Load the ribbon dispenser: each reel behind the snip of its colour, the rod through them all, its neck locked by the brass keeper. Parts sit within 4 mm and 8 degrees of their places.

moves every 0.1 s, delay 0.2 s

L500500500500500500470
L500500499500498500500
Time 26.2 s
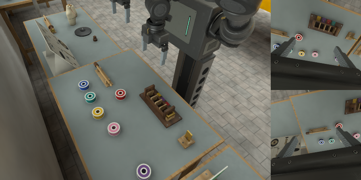C548 R479611473500600500558500419110e452538531 L516623411500600500558500419110e559538366

L500501498499495501500
L500503495497488502500
L499506491495478503500
L498510485493469505500
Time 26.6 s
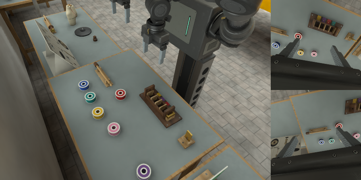C548 R479611473500600500558500419110e452538531 L516624409499600498565499424080e559538366

L497514478493464507500
L497518471493463509500e498504497
L497521466493463510500e498505496
L497523463494463512500e499502499
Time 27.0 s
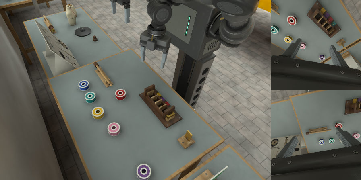C548 R479611473500600499558500419110e452538531 L515630401493599486593501465080e557539366

L496523463495464513500e498505497
L496524462495463514500e495511492
L496525462496464515500e492517489
L496525461496464517500
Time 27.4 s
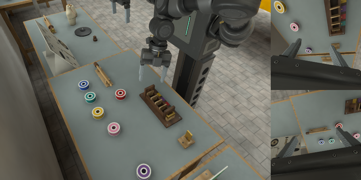C548 R479611473500600499558500419110e452538531 L514640385487595472597518517080e556542364

L497524462497465518500
L497524462497466519500
L496524462498466520500
L496524462499467522500
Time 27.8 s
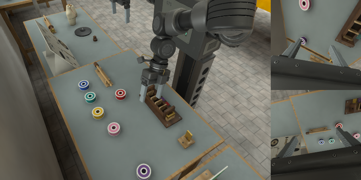C548 R479611473500600499558500419110e452538531 L512650368481589459568542560080e553552358

L496524462499467523500e495525487
L497524462499468523500e495525488
L496524462500470524500e497528487
L496524462501471526500
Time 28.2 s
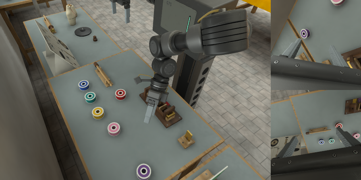C548 R479611473500600499558500419110e452538531 L511661352476582447516557581080e551563352

L496523462501471527500
L497523463502472528500
L496523464502473529500
L497521467502474530500e508535486
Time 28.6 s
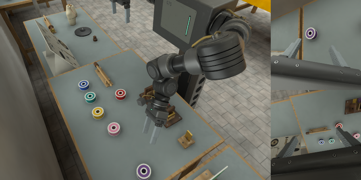C548 R479611473500600499558500419110e452538531 L510671336471572437460551576080e553576345

L497517471503475530500
L498513476504477530500
L498509483503480528500
L498505490502486522500
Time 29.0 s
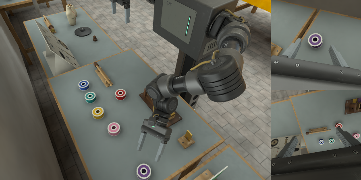C548 R479611473500600499558500419110e452538531 L509679323467561428419521554080e556589340

L498502496502491514500
L500500498501496506500
hold
hold
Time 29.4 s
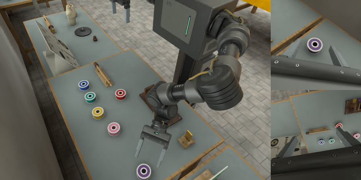C548 R479611473500600499558500419110e452538531 L509680320465555424409500542080e556594340

L500500500500500500500
hold
L499502500
L498504499
L496511495
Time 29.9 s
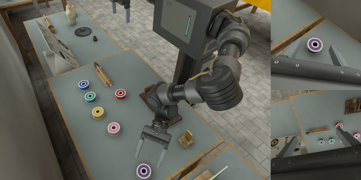C548 R479611473500600500558500419110e452538531 L509680320465555424409500541080e556595340

L494519491e508517494
L493525488e517526491
L494527487500500501488e519527490
L496521489e516520493
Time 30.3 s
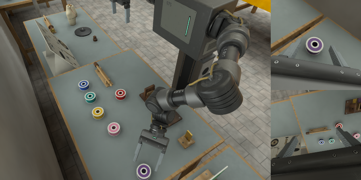C548 R479611473500600499558500419110e452538531 L506688317466555424409500541080e559602338

L498513495e511513496
L498504499e506506499
hold
hold
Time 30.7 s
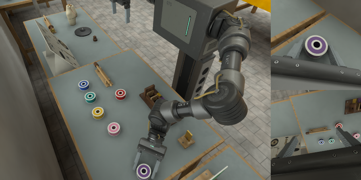C548 R479611473500600500558500419110e452538531 L505694313465554423409500541068e563608336

L500500500500500500485
L501500499
hold
hold
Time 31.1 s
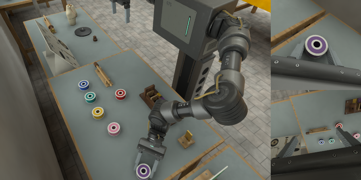C548 R479611473500600499558500419110e452538531 L505694313465554423409500541057e564608336

L500500501500500500494
hold
hold
L500499500
L500495500
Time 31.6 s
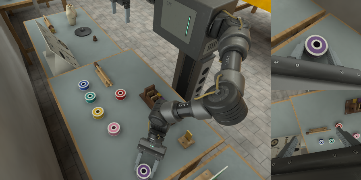C548 R479611473500600500558500419110e452538531 L505694313465554423409500541057e564608336

L500489500e509500496
L500478502501500500500e514498493
L502470505503500501500
L504470517511499505500e515481495
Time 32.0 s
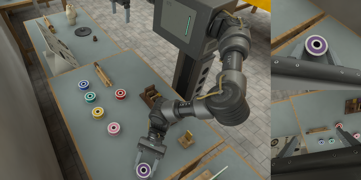C548 R479611473500600500558500419110e452538531 L505689314465555424409499541057e567607335

L506476531519497508500e515477494
L510481547527494509500e517479496
L512482559534492510500e521479495
L514484565536491508500e521481496
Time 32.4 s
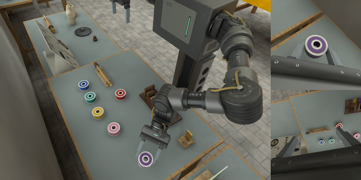C548 R479611473500600499558500419110e452538531 L507678326461568438409479535057e574599333

L515483568537490506500e519483497
L516484569538489504500e519485498
L516485569538488501500e519487498
L516488570538487498500
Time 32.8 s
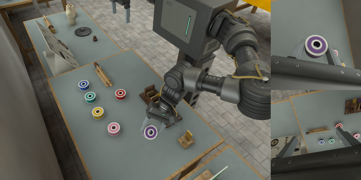C548 R479611473500600500558500419110e452538531 L513671354459587474409458504057e582592331

L516492570537487496500
L516496570537487493500
L516498568536487491500
L514499558532489490500
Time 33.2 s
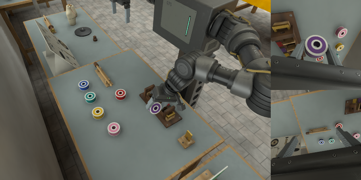C548 R479611473500600500558500419110e452538531 L519667383463592515411470466057e587591331

L512500547527491490500e505514497
L507507530518494493500
L503514515509497496500
L501515505
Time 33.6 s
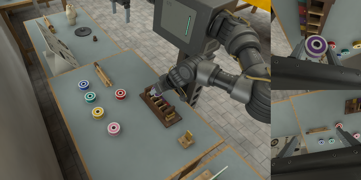C548 R479611473500600499558500419110e452538531 L524668403470585543415497448057e588597330

L500511501
hold
hold
hold
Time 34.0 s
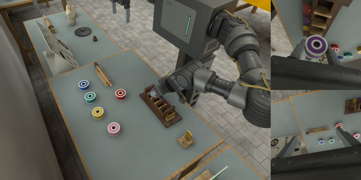C548 R479611473500600500558500419110e452538531 L524673404471584546415500447057e587601330

L500500501501500500500
L500501501
L500505501
L500509501
L500515501
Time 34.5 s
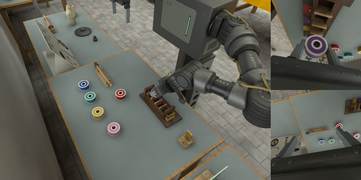C548 R479611473500600500558500419110e452538531 L524673404471584546415500447057e587602330

L500520501
L500520500
L501517500
L501511500
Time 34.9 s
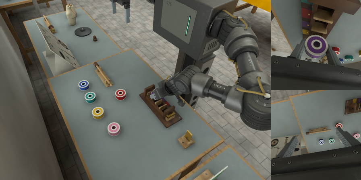C548 R479611473500600499558500419110e452538531 L524680405471584547415500447057e587608330

L500506500
hold
hold
hold
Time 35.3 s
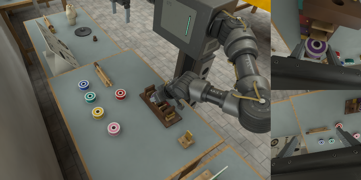C548 R479611473500600500558500419110e452538531 L524685405471584546415500447057e587610331

L500500500500500500511
hold
hold
hold
L500497500
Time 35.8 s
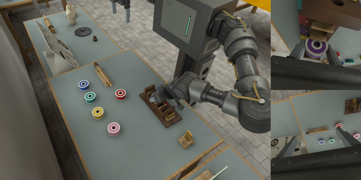C548 R479611473500600500558500419110e452538531 L524685405471584546415500447068e587610331

L501492499
L502481497
L503468495499501500500e505473498
L499464494494504501500
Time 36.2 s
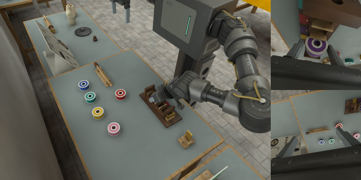C548 R479611473500600500558500419110e452538531 L524682404471584546415500447068e588608330

L493471494487508502500
L482481494479513502512
L468489493471518503500
L454495492467521504500
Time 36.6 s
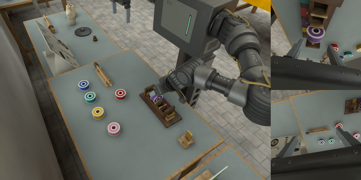C548 R479611473500600500558500419110e452538531 L523669401473589537411492454068e579593332

L445500492466521504500e416467548
L439505492466521504500e419469561
L436511492466521505500e426476568
L435514491466521505500e434483574
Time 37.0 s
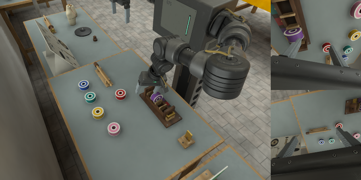C548 R479611473500600500558500419110e452538531 L503668398474597501404475491080e543579350

L434517491465521505500e441498574
L435517492465521506500e450515569
L440517493466521506500e459526564
L451515494467521505500e469533553
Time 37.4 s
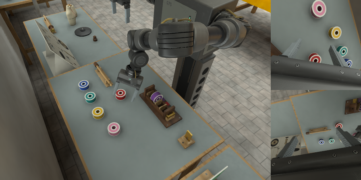C548 R479611473500600500558500419110e452538531 L475674393464586464409476534080e518577379

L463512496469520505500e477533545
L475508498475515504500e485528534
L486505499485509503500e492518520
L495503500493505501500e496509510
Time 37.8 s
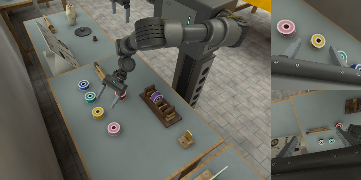C548 R479611473500600500558500419110e452538531 L456679391446561443425494565080e508590398

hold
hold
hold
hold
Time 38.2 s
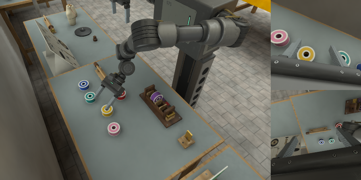C548 R479611473500600500558500419110e452538531 L454680391441555440429500570080e507592401

L505500500501503499500
L513500501501509498500
L525500503503517496500e514491459
L534501505504523494500e524494438
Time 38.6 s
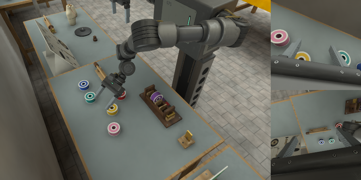C548 R479611473500600499558499419110e452538531 L455680391440556443431500573080e508590398

L530499505504520496500e527500439
L519499503503513498500e523505454
L509500502e514504475
L502500502500502499500e505503491
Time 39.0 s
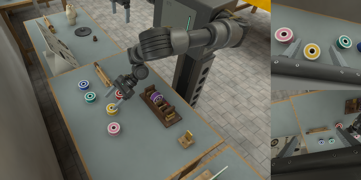C548 R479611473500600500558500419110e452538531 L467680393430562463454500589080e518589375

hold
hold
hold
hold
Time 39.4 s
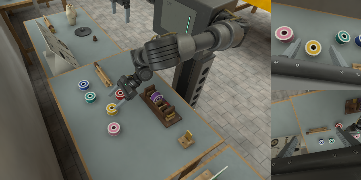C548 R479611473500600499558499419110e452538531 L468680394430563466457500590080e519590373

L501500499
hold
hold
hold
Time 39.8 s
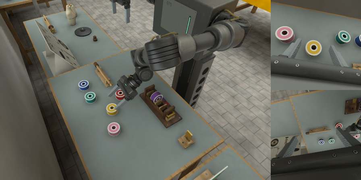C548 R479611473500600500558500419110e452538531 L469680393430563466457500590080e519590373

hold
L501501500
L502503500
L503508501
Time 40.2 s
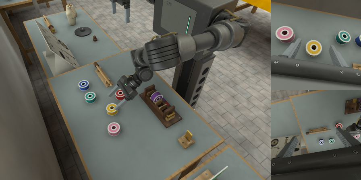C548 R479611473500600500558500419110e452538531 L469680393430563466457500590080e519590373

L502513501
L499520499e504523491
L494523497e510531483
Re501501501 L493523496e512530481
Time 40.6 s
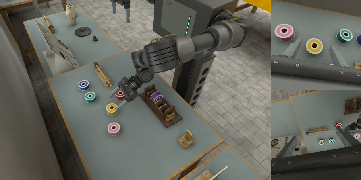C548 R479611473500600499558500419110e452538531 L469684394430563466457500590080e519596372

L493520496501501500488e513525484
L495512498e509514489
L497505499500500500500e503506495
Le501502499
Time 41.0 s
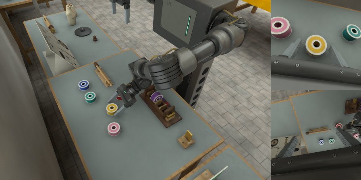C548 R479611473500600500558500419110e453539531 L466694392430563467457500590079e524606365

hold
hold
L500500500500500500485
hold
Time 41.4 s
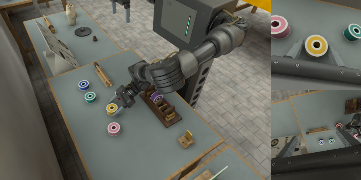C548 R479611473500600499558500419110e452538531 L466694392430563467457500590068e524607365

hold
hold
L500500500500500500495
hold
hold
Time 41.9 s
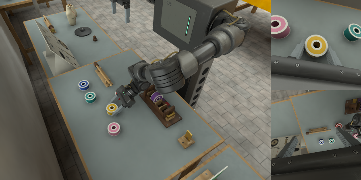C548 R479611473500600500558500419110e452538531 L466694392430563467457500590057e524607365

hold
hold
L500499501
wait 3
L500495500
L500489500
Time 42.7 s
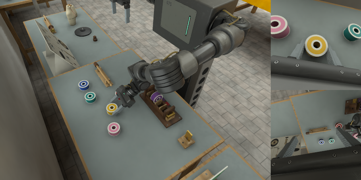C548 R479611473500600500558500419110e452538531 L466694392430563467457500590057e524607366

L501478500501499500500
L502471501503498499500e500478500
L506472502509493497500
L511478503516487495500
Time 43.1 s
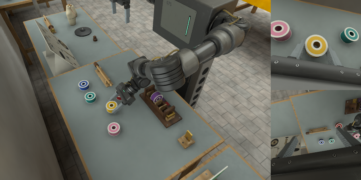C548 R479611473500600500558500419110e452538531 L466686392431564467456498590057e524602365

L518484505523482493500
L525486507527479491500e513478487
L533487510529477491500e516470487
L539486512529477490500e523471481
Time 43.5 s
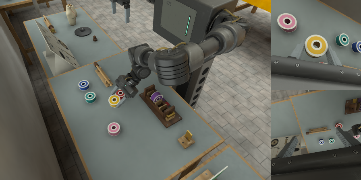C548 R479611473500600500558500419110e452538531 L473678394444579474435477572057e528593361

L543485515529478490500e530481474
L545485516530477490500e536490469
L546486516530477490500e540502467
L545488517531477490500e545510465
